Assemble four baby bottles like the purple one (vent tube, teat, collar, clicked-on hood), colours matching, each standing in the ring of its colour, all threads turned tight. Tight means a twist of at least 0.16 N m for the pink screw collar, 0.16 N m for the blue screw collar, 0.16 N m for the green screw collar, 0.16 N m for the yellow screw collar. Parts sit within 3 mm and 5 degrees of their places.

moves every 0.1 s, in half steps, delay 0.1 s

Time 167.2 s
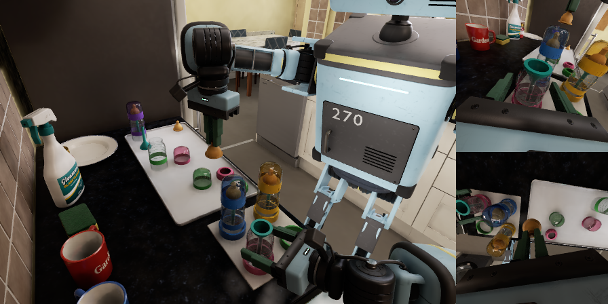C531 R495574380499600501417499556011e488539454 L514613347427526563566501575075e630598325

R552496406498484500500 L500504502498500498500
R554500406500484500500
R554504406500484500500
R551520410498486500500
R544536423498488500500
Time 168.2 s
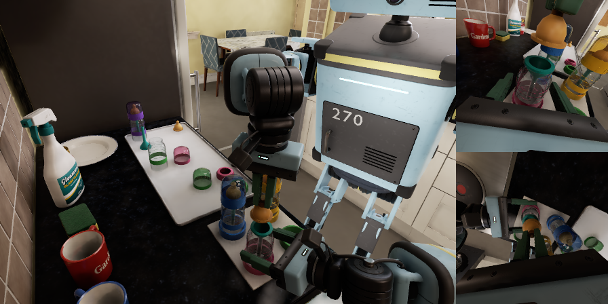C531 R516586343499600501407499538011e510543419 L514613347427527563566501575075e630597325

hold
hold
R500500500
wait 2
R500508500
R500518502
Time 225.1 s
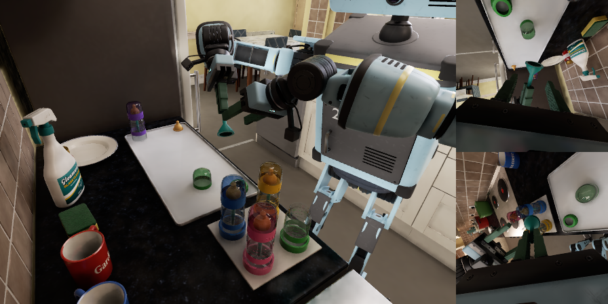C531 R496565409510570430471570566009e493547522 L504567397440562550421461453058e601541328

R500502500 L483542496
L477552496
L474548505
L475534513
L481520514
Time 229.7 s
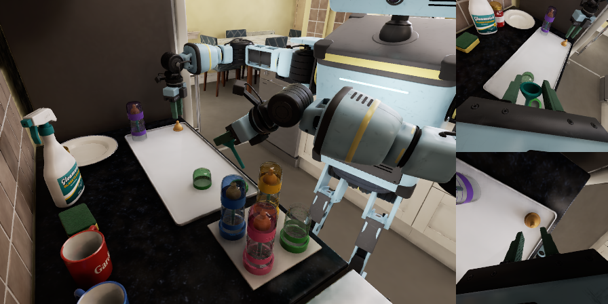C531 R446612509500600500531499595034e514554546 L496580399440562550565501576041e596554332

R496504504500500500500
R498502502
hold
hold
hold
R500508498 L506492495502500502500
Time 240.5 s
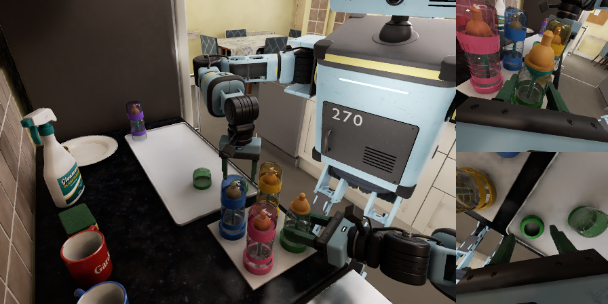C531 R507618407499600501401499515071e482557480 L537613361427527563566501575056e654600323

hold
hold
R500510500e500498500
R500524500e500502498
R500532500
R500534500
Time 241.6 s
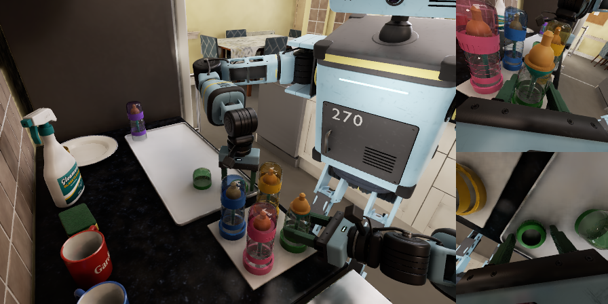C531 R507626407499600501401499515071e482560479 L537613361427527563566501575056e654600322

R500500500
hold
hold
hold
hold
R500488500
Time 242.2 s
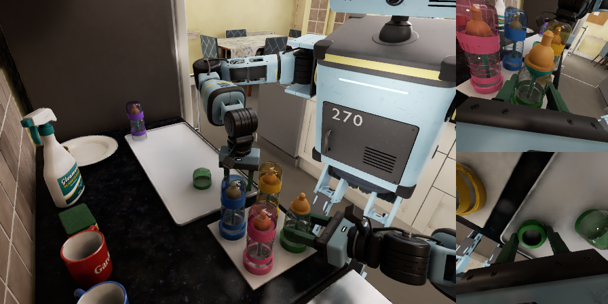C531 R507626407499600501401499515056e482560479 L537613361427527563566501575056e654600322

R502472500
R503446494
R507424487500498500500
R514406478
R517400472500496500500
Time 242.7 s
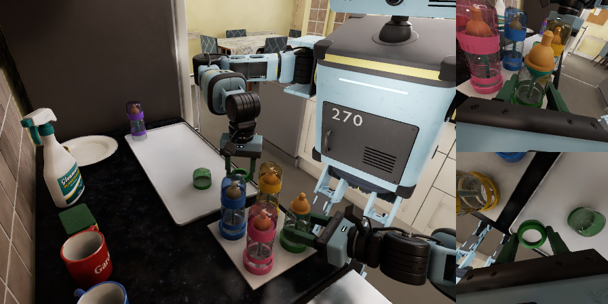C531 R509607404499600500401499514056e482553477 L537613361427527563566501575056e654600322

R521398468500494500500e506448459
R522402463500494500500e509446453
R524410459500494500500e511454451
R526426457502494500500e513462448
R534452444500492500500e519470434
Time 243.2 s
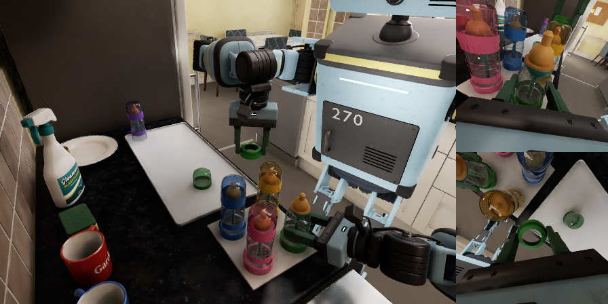C531 R515584394499600501400499508056e485540464 L537613361427527563566501575056e654600323

R543478429500490500500
R551494416500488500500
R557498409500488500500
R556502407498488500500
R555506410498488500500
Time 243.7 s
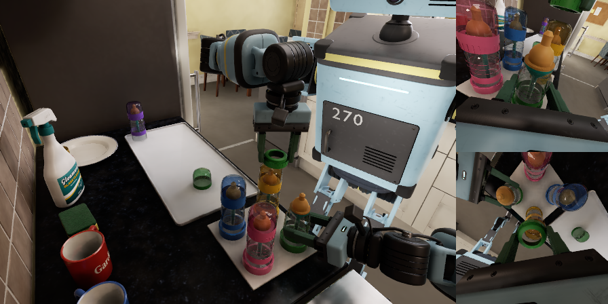C531 R531581369499600501400499496056e494538439 L537613361427527563566501575056e654600323

R550518420498488500500
R539532435498490500500
R522548461e523518467
R510556483500498500500
R504544496
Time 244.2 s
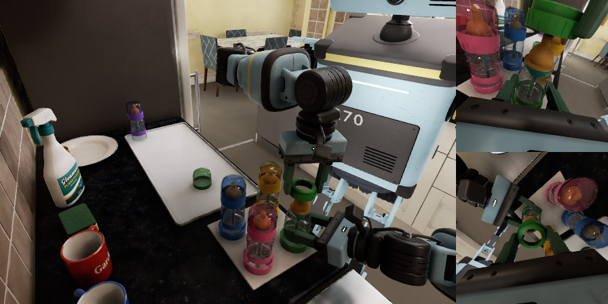C531 R538591357499600501400499490056e504542426 L537613361427527563566501575056e654600323

R500526498
R498512500
R498506500
hold
hold
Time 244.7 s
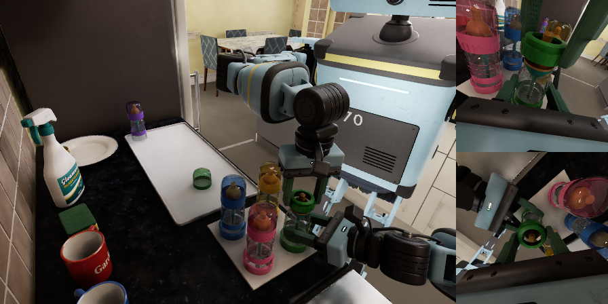C531 R538595357499600501400499490056e504544425 L537613361427527563566501575056e654600323

hold
R500502502
R500508502
R500510500
R502510500
R502510500
R500510500
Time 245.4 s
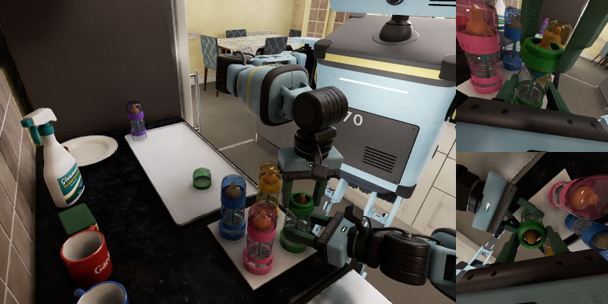C531 R538597357499600501400499490056e503545425 L537613361427527563566501575056e654600323

R500510500
R500510500
R500508500
R500504500
R500502500
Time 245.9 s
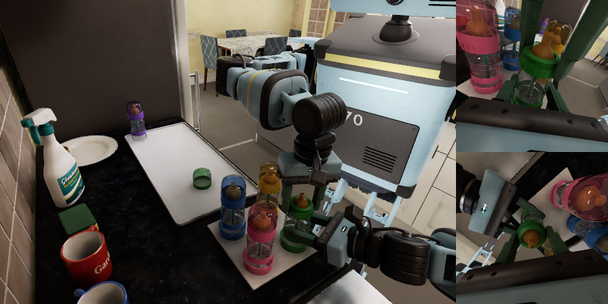C531 R538599357499600501400499490056e503547425 L537613361427527563566501575056e654600323

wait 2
R500502500500544500500
R500502500500588500500
R500502500500604500500
R500502500500604500500
R500502500500604500500
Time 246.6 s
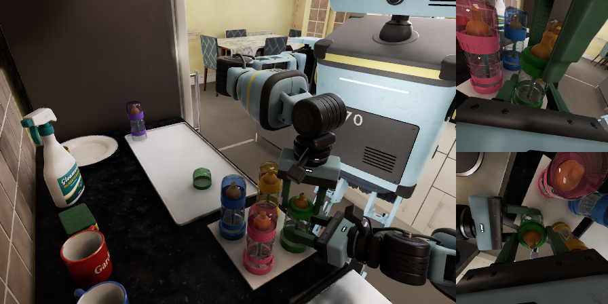C531 R538599357499600501419499558056e503546426 L537613361427527563566501575056e654600323

R500502500500606500500e500490500
R500502500500606500500
R500502500500604500500
R500502500500604500500
R500502500502604500500
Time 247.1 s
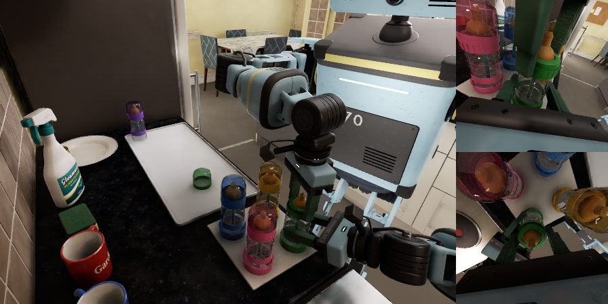C531 R538600357499600500494500600056e503544426 L537613361427527563566501575056e654600323

R500502500502604500500
R500502500500606500500
R500502500500606500500
R500502500502604500500e504490498
R500502498502604500500
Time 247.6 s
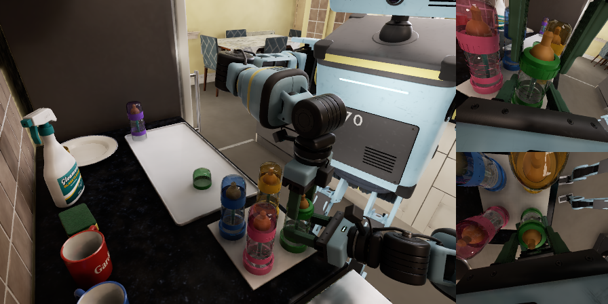C531 R538600357499600500580501559056e503543426 L537613361428527563566501575056e654600323

R500502500500604500500
R500502500500604500500
R500502500500606498500
R500502500500606498500
R500502500500604500500e502488500
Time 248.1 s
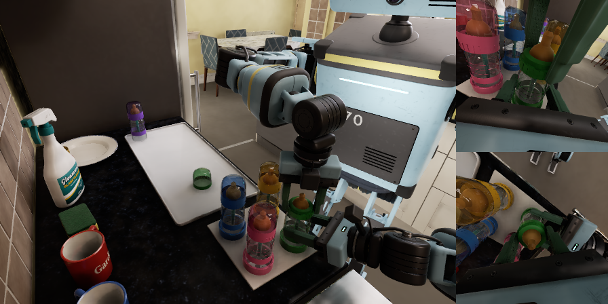C531 R538600357499600500590501456056e504541426 L537613361428527563566501575056e654600323

R500504500502604500500
R500504500500604500500
R500502500500604500500
R500504500500606498500
R500504500500606500500
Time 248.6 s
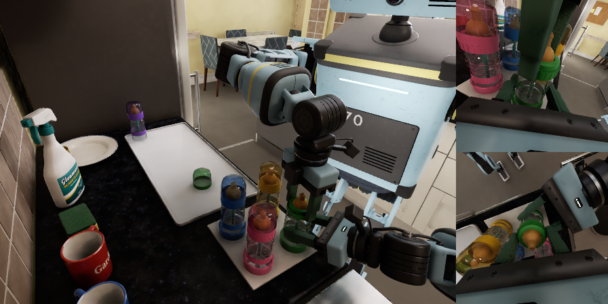C531 R538600357499600500513500401056e504538426 L537613361428527563566501575056e654600323

R500504500500604500500
R500504500500604500500e504482502
R500504500500598500510
R500504500500560500500
R500502500500520500500
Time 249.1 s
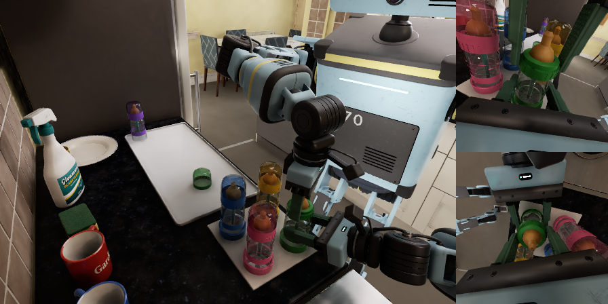C531 R538601357499600500434499425066e505535426 L537613361427527563566501575056e654600323

hold
R500498500500494500500
R500500500500458500500
R500500500500418500500
R500500500500402500500
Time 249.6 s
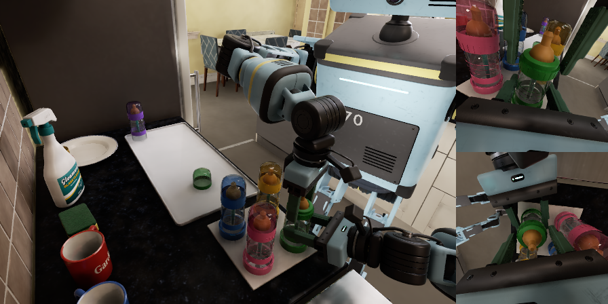C531 R538600357499600500459500409066e505536426 L537613361427527563566501575056e654600323

R500500500500400500500
R500500500500400500500
R500500500500400500500
R500500500500400500500
R500500500500398500500
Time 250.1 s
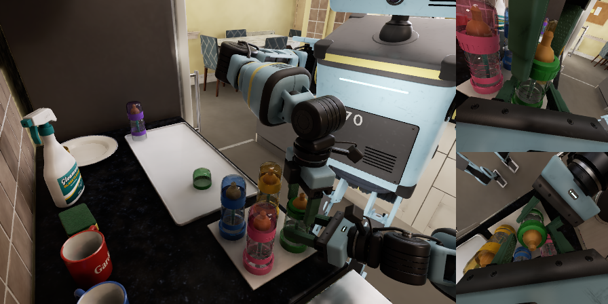C531 R538600357499600501542501409066e504539426 L537613361427527563566501575056e654600323

R500502500498398500500
R500502500498400498500
R500500500500400500500
R500500498500400500500e502500498
R500500500500400500500
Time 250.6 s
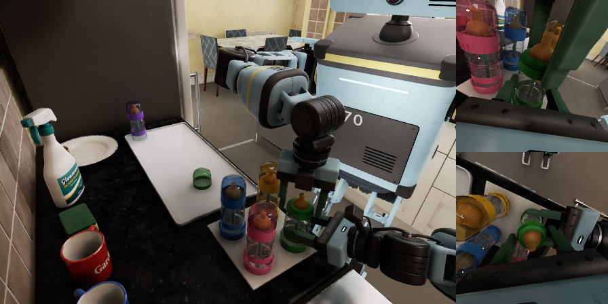C531 R538601357499600500600501491066e504542426 L537613361427527563566501575056e654600323

R500500500500398500500
R500500500500398500500
R500500500500400500500
R500500500498400500500
R500500500500400500500
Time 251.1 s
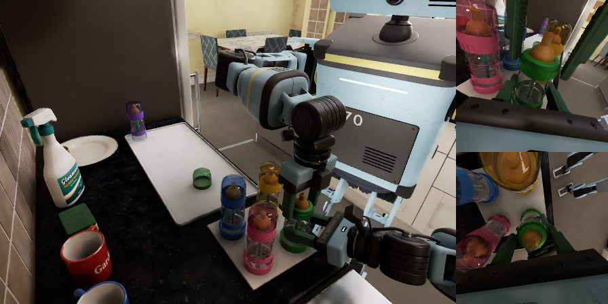C531 R538600357499600501571501570066e503544426 L537613361427527563566501575056e654600323

R500500500500400500500
R500500500500406500500
R500500500500442500500
R500500500500480500500
hold
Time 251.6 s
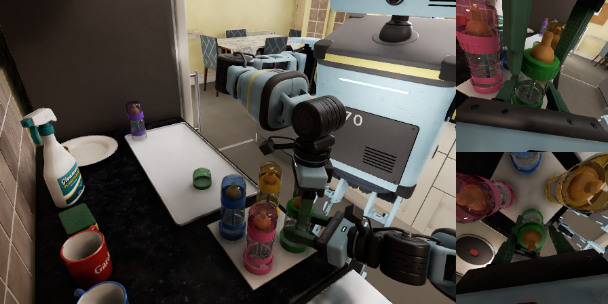C531 R538600357499600500506500600066e503545425 L537613361427527563566501575056e654600323

R500500500500500500484
hold
hold
hold
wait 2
R500500500500542500500
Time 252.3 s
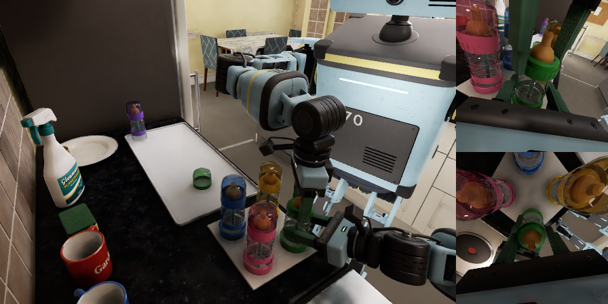C531 R538601357499600500505500600056e503545425 L537613361427527563566501575056e654600323

R500500500500586500500e502490500
R500500500500600500500
R502500500500600500500
R500502500500600500500
R500500500500600500500
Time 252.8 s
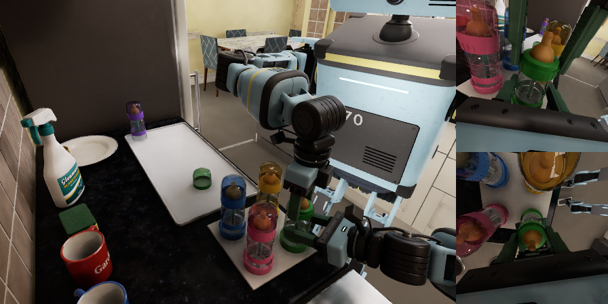C531 R538601357499600501581501559056e504543426 L537613361427527563566501575056e654600323

R500500500500600500500
R500500500500602500500
R500500500500602500500e502488500
R500500500500600500500
R500500500500600500500
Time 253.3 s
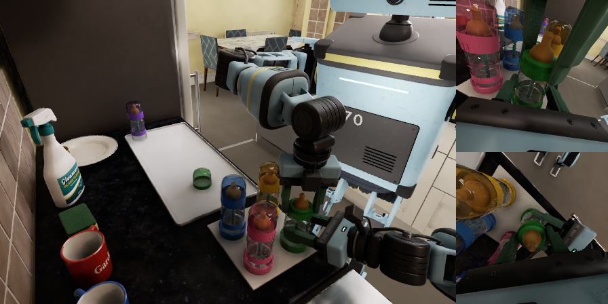C531 R538601357499600500595501468056e504541426 L537613361427527563566501575056e654600323

R500502500500602500500
R500500500500602500500
R500500500500600500500
R500502500502600500500e504486500
R500502500502600500500
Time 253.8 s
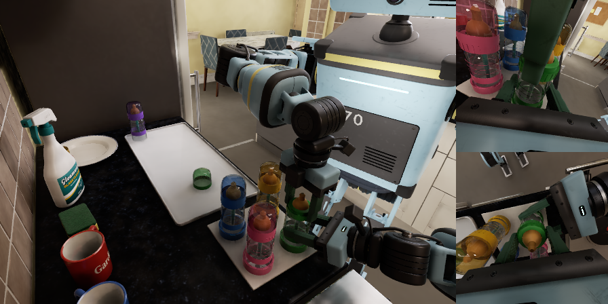C531 R538601357499600500538501407056e504539426 L537613361428527563566501575056e654600323

R500502500500602500500
R500502500500602500500
R500502500500600500500
R500502500502594500510
R500500500502560500500
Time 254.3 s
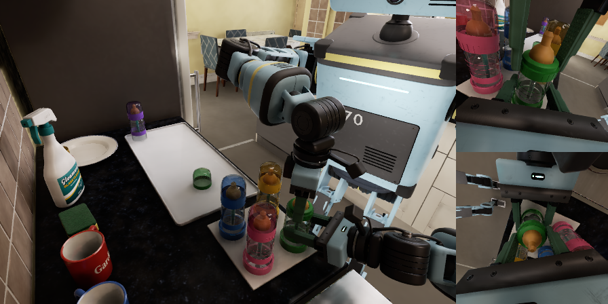C531 R538601357499600500447499416056e505536426 L537613361428527563566501575056e654600323

R500500500
hold
R500500500500492500500
R500500500498458500500
R500500500498420500500
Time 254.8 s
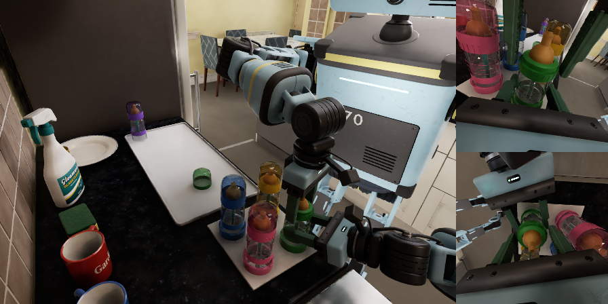C531 R538601357499600501437500422066e505536426 L537613361427527563566501575056e654600323

R500500500500402500500
R500500500500400500500
R500500500500400500500
R500500500500398500500
R500500500500398500500e498504500
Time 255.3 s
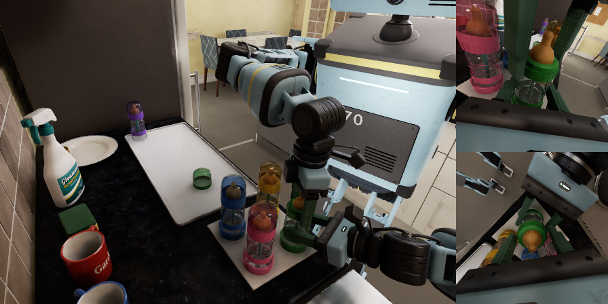C531 R538601357499600501524501403066e504540426 L537613361427527563566501575056e654600323

R500500500500400500500
R500500500500400500500
R500498500500400500500
R500500500500400498500
R500500500498398498500
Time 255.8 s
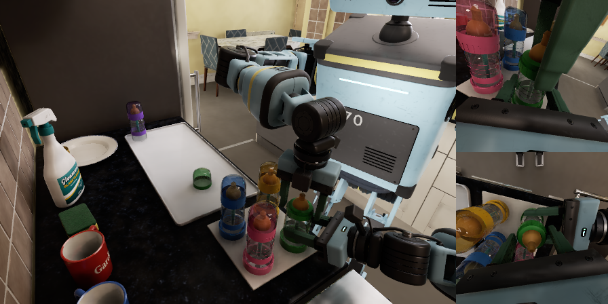C531 R538601357499600501593502463066e504542425 L537613361427527563566501575056e654600323

R498502500498398500500
R500500500500400500500
R502500500500400500500
R500500500500400500500e500500500
R500500500500400500500
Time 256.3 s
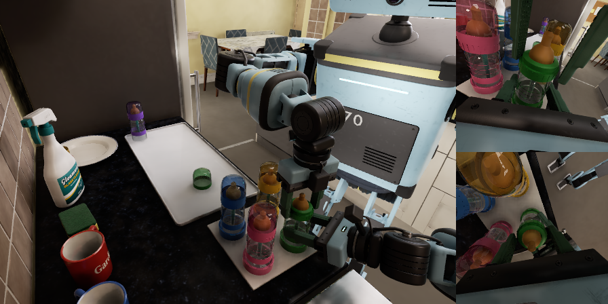C531 R538601357499600501578500563066e503544426 L537613361427527563566501575056e654600323

R500500500498400500500
R500500500500400500500
R500500500500406500500
R500500498500440500500
R500500500
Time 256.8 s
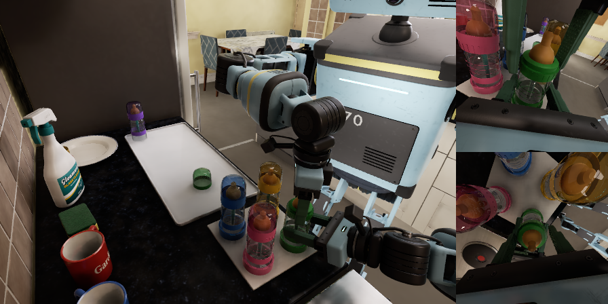C531 R538601357499600500507500600066e503545425 L537613361427527563566501575056e654600323

hold
R500500500500500500484
hold
hold
hold
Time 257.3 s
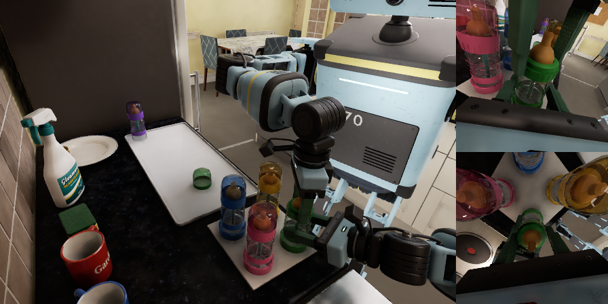C531 R538601357499600501505499600057e503545425 L537613361427527563566501575056e654600323

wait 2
R500500500500546500500
R500500500500592500500
R500500500500608500500e500488502
R500500500500608500500
R500500500500608500500
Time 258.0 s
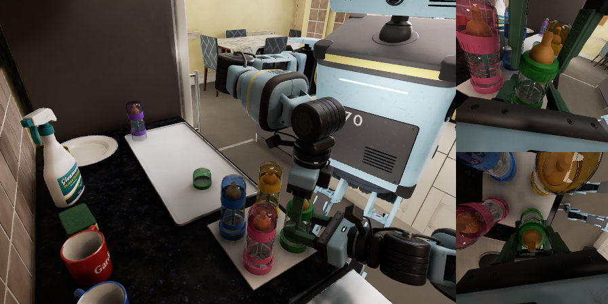C531 R538601357499600501572500569057e503544426 L537613361427527563566501575056e654600323

R500502500500610500500
R500500500500610500500
R500500500500608500500
R500500500500608500500
R500500500500610500500
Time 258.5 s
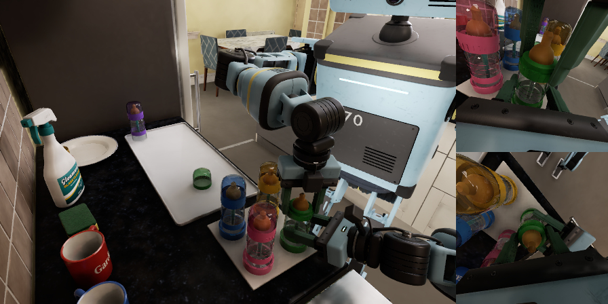C531 R538601357499600500599501484057e503542426 L537613361428527563566501575056e654600323

R500502500502610500500e504486500
R500502500502604500500
R500500500500578500500
R500502500500550500500
R500500500500538500500
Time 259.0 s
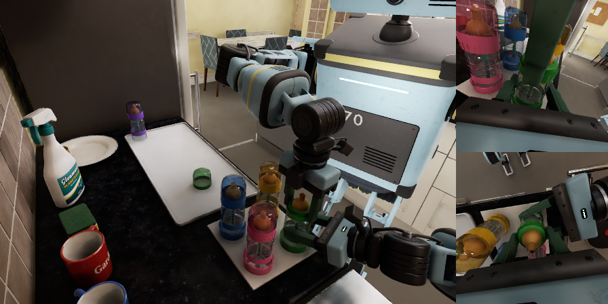C531 R538601357499600500548501412057e504540426 L537613361428527563566501575056e654600323

R500500500500536500500
R500500500500534500500
R500500500502534500500
R500500500502536500500
R500500500500536500500
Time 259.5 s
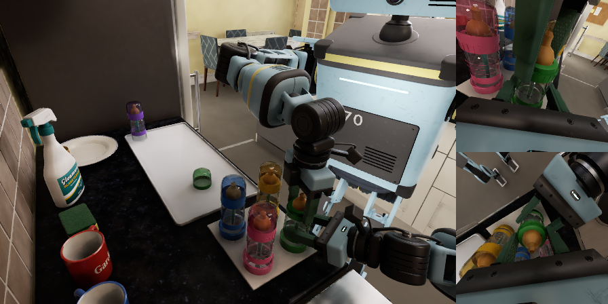C531 R538601357499600500519501402057e504539425 L537613361428527563566500575056e654600323

R500500500500534500500
R500500500500534500500
R500500500500536500500
R500500500500534500500
R500500500500526500500
